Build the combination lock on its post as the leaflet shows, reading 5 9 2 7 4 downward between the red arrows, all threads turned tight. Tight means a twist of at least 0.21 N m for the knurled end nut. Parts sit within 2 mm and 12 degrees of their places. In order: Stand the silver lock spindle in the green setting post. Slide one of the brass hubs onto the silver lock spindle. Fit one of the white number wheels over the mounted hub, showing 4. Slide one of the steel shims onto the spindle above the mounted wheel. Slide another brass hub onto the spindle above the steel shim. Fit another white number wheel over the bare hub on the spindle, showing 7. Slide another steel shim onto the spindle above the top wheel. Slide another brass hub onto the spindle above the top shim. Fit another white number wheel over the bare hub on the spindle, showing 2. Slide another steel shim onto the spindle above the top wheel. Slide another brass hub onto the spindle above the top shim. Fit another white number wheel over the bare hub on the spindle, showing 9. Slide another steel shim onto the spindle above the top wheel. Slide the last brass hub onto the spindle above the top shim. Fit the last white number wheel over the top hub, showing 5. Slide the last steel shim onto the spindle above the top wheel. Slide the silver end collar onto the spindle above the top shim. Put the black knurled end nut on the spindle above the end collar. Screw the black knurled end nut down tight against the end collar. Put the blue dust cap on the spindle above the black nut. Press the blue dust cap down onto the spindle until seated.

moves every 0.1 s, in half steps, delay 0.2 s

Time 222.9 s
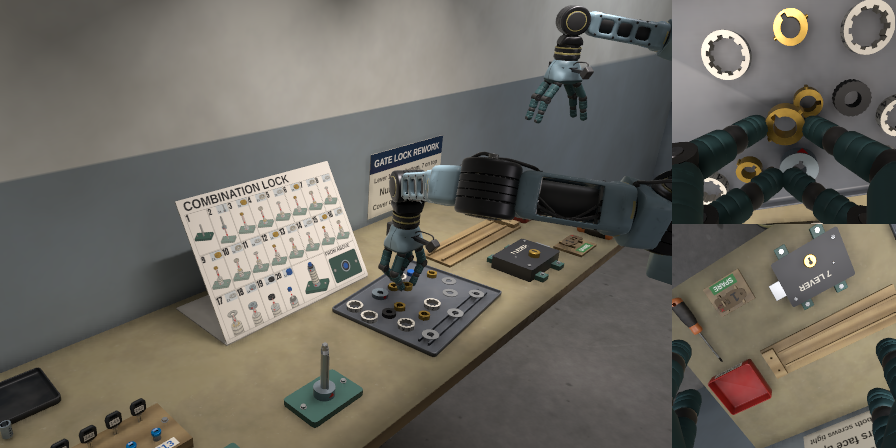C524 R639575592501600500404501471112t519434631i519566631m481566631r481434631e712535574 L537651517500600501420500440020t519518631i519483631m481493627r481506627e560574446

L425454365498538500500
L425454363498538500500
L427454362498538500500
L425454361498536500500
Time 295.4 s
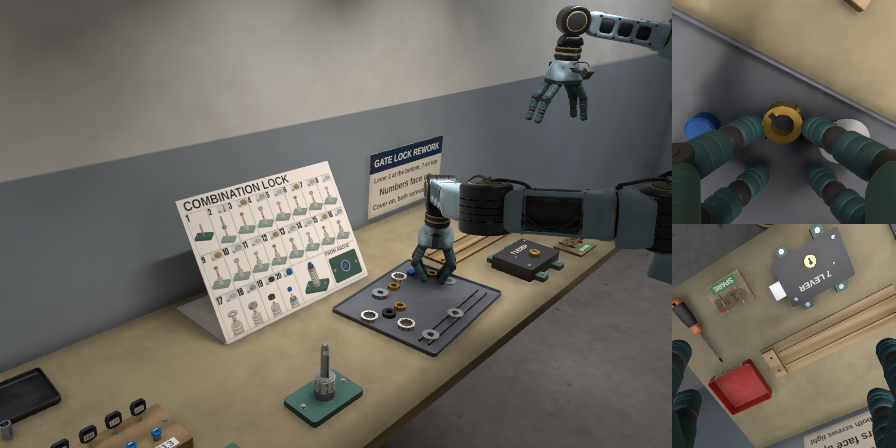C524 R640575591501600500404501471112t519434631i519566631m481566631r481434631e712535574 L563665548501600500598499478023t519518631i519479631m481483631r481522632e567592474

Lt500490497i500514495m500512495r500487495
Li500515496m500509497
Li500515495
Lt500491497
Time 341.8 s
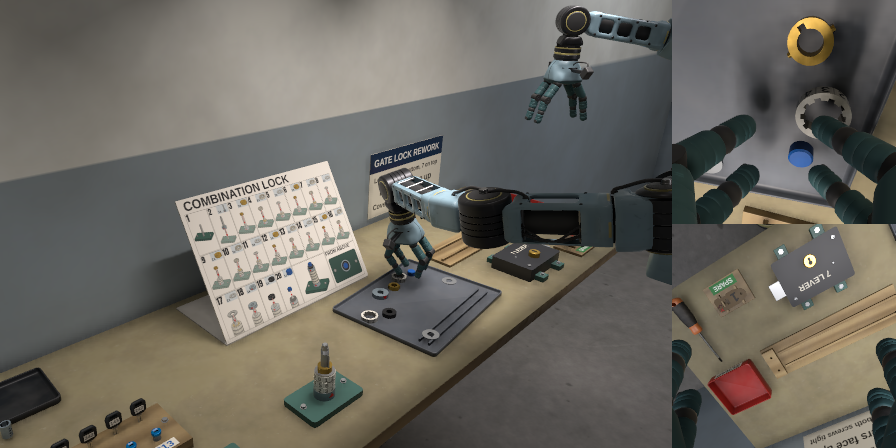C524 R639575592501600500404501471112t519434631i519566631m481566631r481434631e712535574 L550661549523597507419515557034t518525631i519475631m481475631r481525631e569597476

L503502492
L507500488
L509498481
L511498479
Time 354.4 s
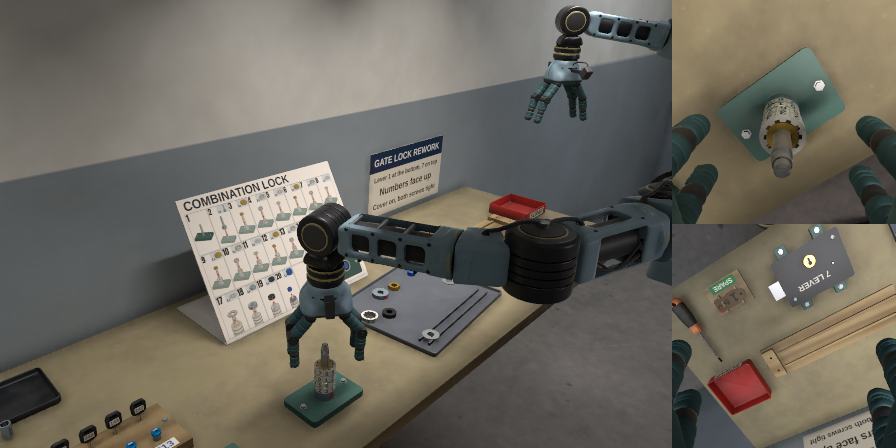C524 R639575591501600500404501471112t519434631i519566631m481566631r481434631e712535574 L499639442501600501598498517084t519549631i519449631m481449631r481550631e569584410

L603500577498462500500t500485484i500517482m500516483r500485483
L608530583500458500500t500490489i500514485m500513486r500488487
L608550583500458498500t500497496i500511489m500510490r500492492
L605562581502460498500t500498498i500504496m500504496r500497497
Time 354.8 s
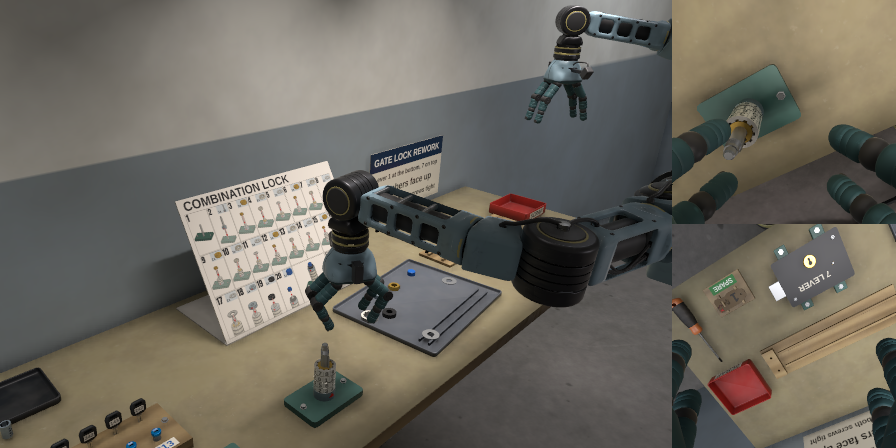C524 R639575591501600500404501471112t519434631i519566631m481566631r481434631e712535574 L513634454500600500593500536042t519528612i519469616m481469615r481529614e572583404

L605568579502460498500i500502497m500502497r500498498
L603570577502462498500i500501499m500501499
L601568576502462498500t500497498i500505498m500505498r500495498
L597568574500464498500t500499499i500501499m500502499r500499499
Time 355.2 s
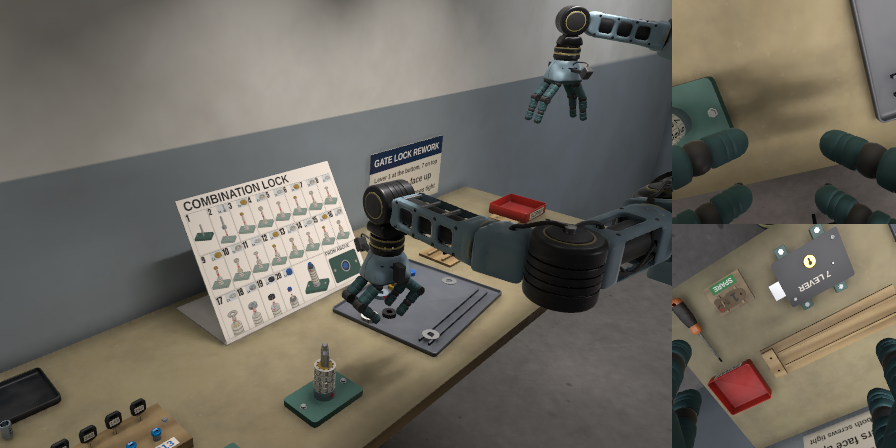C524 R639575591501600500404501471112t519434631i519566631m481566631r481434631e712535574 L527643465500600500584500554036t519526610i519473611m481474610r481526610e573584403

L593564570500464498500m500499500r500501500e478510529
L582558563502470500500e478510533
L572550553502476500500e480508531
L559540544502482500500
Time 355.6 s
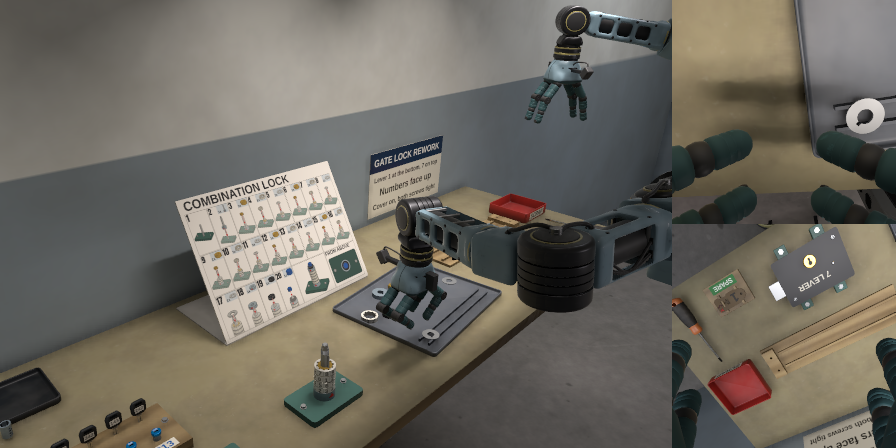C524 R639575591501600500404501471112t519434631i519566631m481566631r481434631e712535574 L542654477500600500572500570033t519525609i519475610m481476609r481525609e570586407

L544528533500486500500
L534520524
L523514517500494500500
L517510509
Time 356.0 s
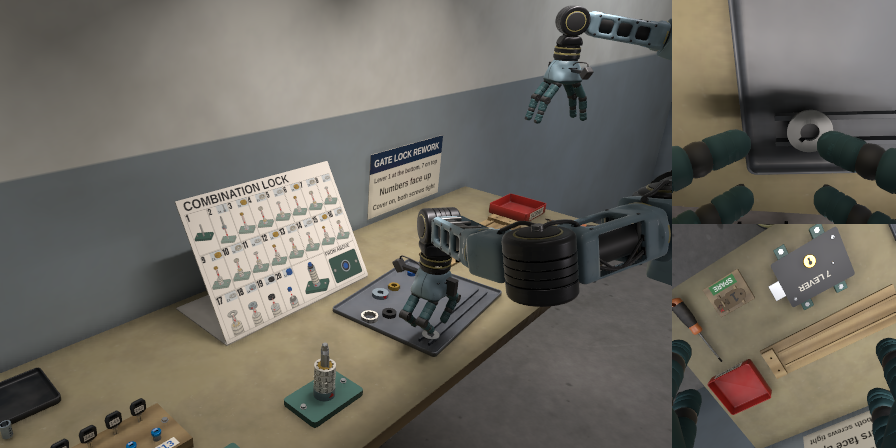C524 R639575591501600500404501471112t519434631i519566631m481566631r481434631e712535574 L551660484500600500564500577034t519525609i519475610m481475610r481525610e568587412

hold
hold
hold
hold
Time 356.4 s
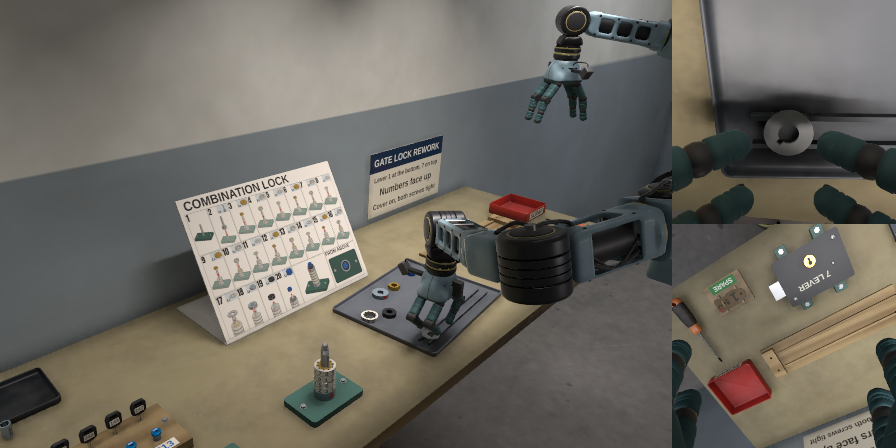C524 R639575591501600500404501471112t519434631i519566631m481566631r481434631e712535574 L553662485500600500563500578034t519525609i519475610m481475610r481525610e568588413

L498514506
L495528512
L495538512
L496536506
L500526502
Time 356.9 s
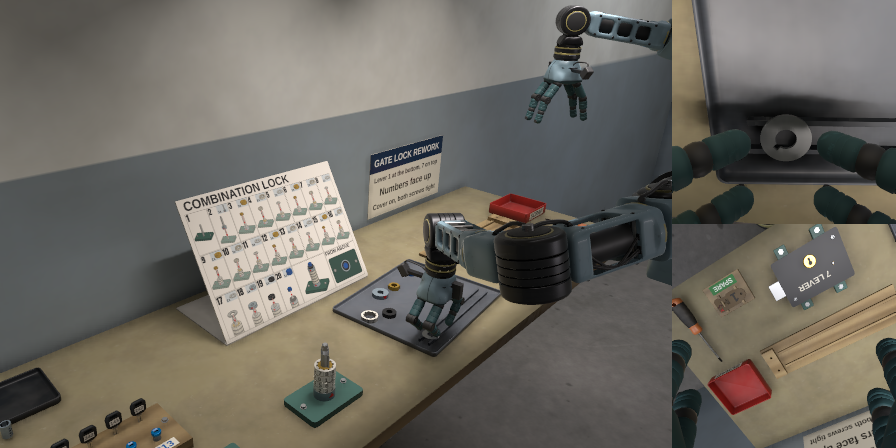C524 R639575591501600500404501471112t519434631i519566631m481566631r481434631e712535574 L552665486500600500563500578034t519525609i519475610m481475610r481525610e567589415

hold
hold
L502500500
hold
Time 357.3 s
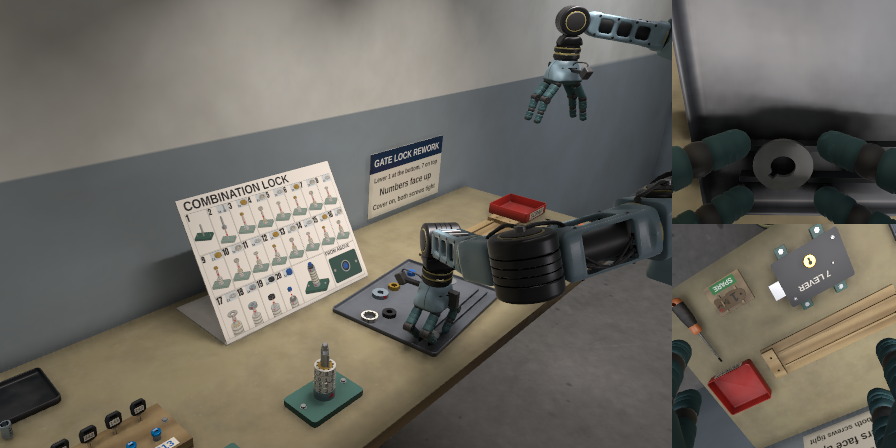C524 R639575591501600500404501471112t519434631i519566631m481566631r481434631e712535574 L552669487500600500563500578034t519525609i519475610m481475610r481525610e566589416

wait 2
Lt500495500i500504499m500504499r500496499
hold
Lt500495500i500504500m500504500r500496500
Lt500495500i500505500m500505500r500495500
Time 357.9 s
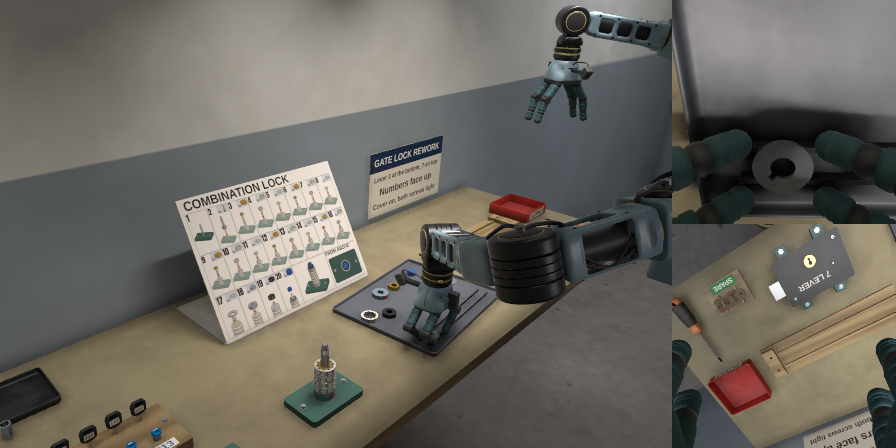C524 R639575591501600500404501471112t519434631i519566631m481566631r481434631e712535574 L552669487500600500563500578028t519521609i519477609m481477609r481523609e566590416

Lt500495500i500505500m500505500r500495500
Lt500495500i500505500m500505500r500495500
Lt500495500i500505500m500505500r500495500
Lt500495500i500505500m500505500r500495500
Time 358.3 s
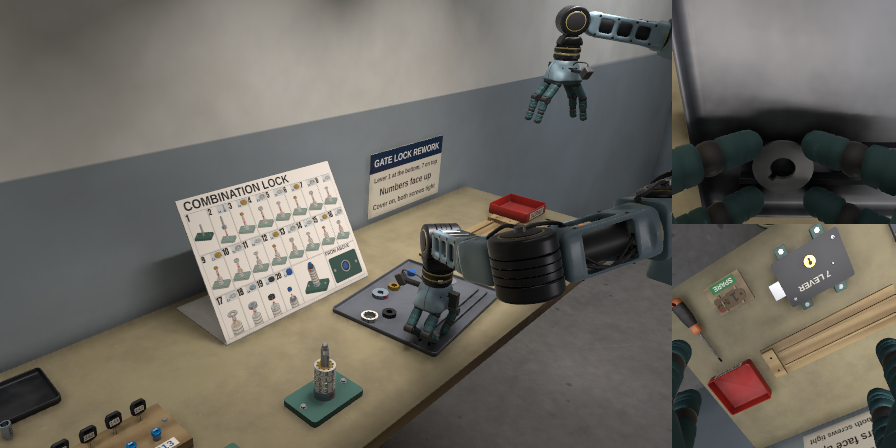C524 R639575591501600500404501471112t519434631i519566631m481566631r481434631e712535574 L552669487500600500563500578017t519515609i519482609m481482609r481518609e566589416

Li500505500m500505500r500495500
Li500505500m500505500r500495500
Lt500498499i500503499m500503499r500498499
Lt500496498i500505497m500505497r500496497
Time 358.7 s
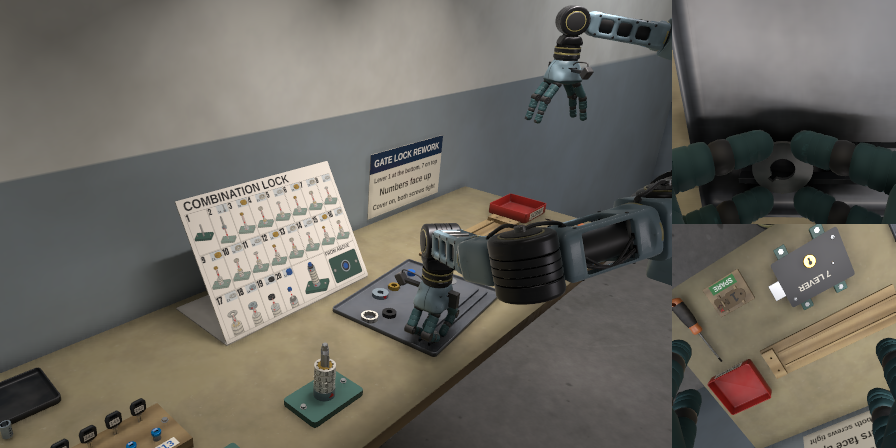C524 R639575591501600500404501471112t519434631i519566631m481566631r481434631e712535574 L552669487500600500563500578006t519511609i519488609m481488609r481512609e566589416

L502496500t500495496i500506495m500506495r500494495
L500476498t500495497
L496452494500498500500r500494496
L476430475500488500500
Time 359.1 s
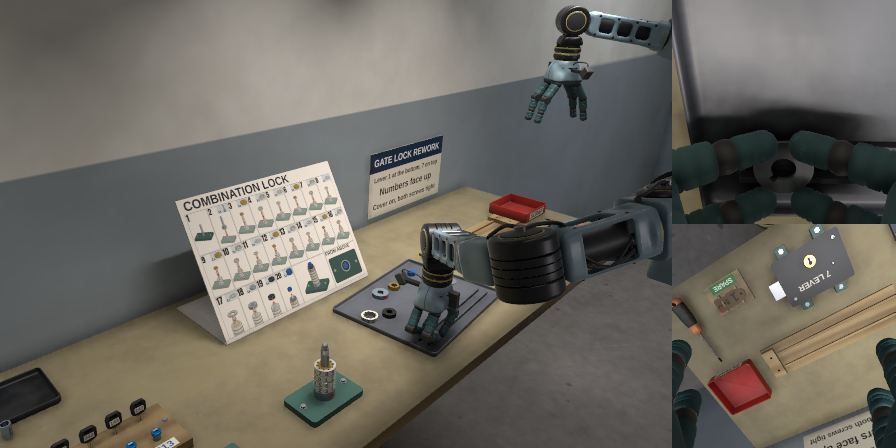C524 R639575591501600500404501471112t519434631i519566631m481566631r481434631e712535574 L552667487500600500563500578005t519510609i519489609m481488609r481512609e566589415

L453418455500478500500
L427420431500464500500
L408428414500456500500
L398436404500450500500
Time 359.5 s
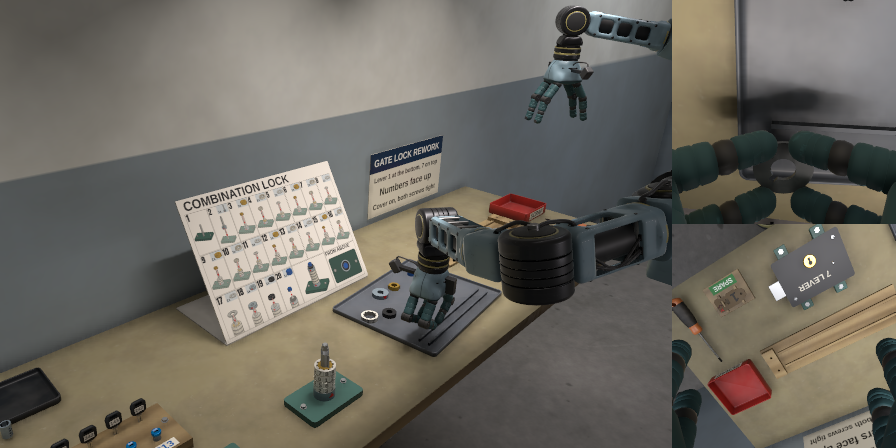C524 R639575591501600500404501471112t519434631i519566631m481566631r481434631e712535574 L546656481500600500555500584005t519510609i519489609m481488609r481512609e569586410

L391438401500448500500
L391440397500448500500
L391440397498448500500
L391450397498452500500
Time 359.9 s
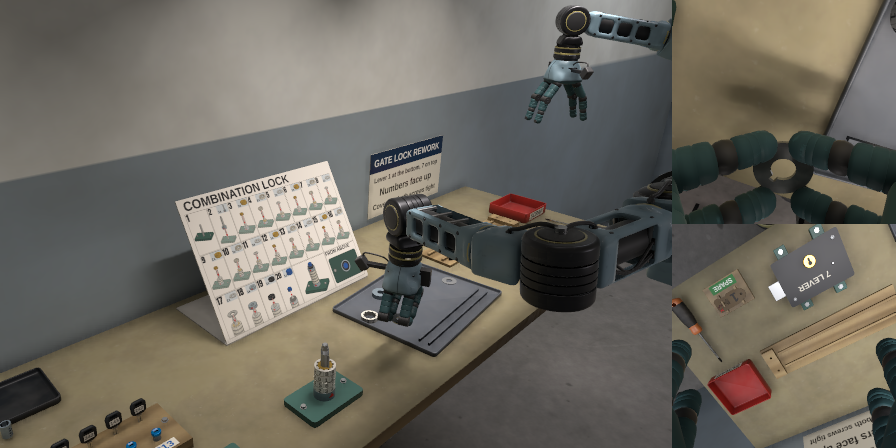C524 R639575591501600500404501471112t519434631i519566631m481566631r481434631e712535574 L526645464501600501526499596005t519510609i519489609m481488609r481512609e573584404

L393462397498456500500
L402478406498464502500
L414490417498472502500
L436498438498482502500
